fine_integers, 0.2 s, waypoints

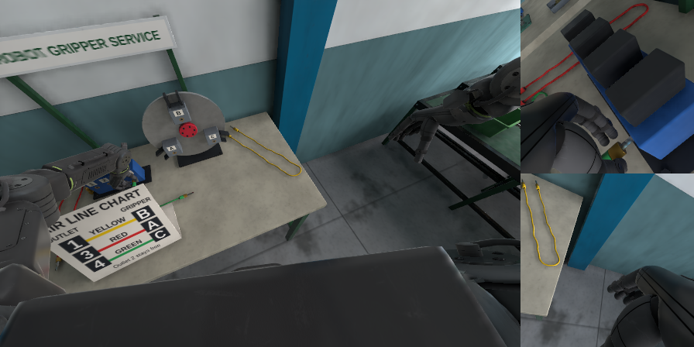R 360 -389 382, -28 15 -95, 94 -15 -30, 81, tips 13 -10 103, 18 89 104, 3 90 105, -11 90 102, -24 88 86. L 546 493 58, 15 -17 -97, 23 -95 20, 22, tips 13 -22 104, 19 -56 105, 5 -56 105, -9 -35 52, -18 -34 48. Base. Camera 123 -8 702, 53 -6 -85, -12 -99 0
35993,-38890,38160,-21706,-18299,1753,8060,1253,-1042,10327,1775,8906,10425,331,8967,10526,-1055,8997,10216,-2366,8789,8573,54609,49255,5836,29215,3597,1868,2154,1285,-2168,10410,1931,-5573,10514,549,-5592,10483,-883,-3455,5161,-1796,-3358,4772,0,0,0

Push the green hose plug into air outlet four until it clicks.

35988,-38895,38162,-21702,-18299,1738,8060,1252,-1034,10329,1776,8898,10428,330,8961,10529,-1056,8989,10218,-2367,8783,8577,52979,48715,5757,29152,3720,1710,2089,1275,-2281,10424,2028,-5625,10512,504,-5640,10480,-879,-3420,5286,-1745,-3364,4829,-6,-16,-1
